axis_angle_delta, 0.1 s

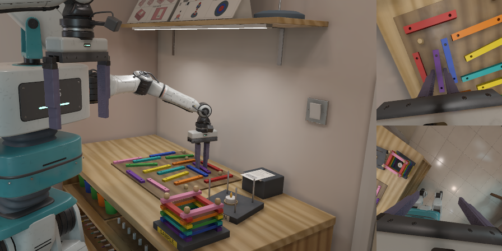R 356 -110 405, 0 0 -100, 0 -100 0, 128. L 226 739 21, 0 0 -100, -56 -83 0, 27. Base. Camera 925 -667 572, -47 85 -23, 87 49 3

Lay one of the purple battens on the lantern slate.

right position: 0.0 0.0 0.0
left position: 0.0 0.0 0.0; gripper: 0.0
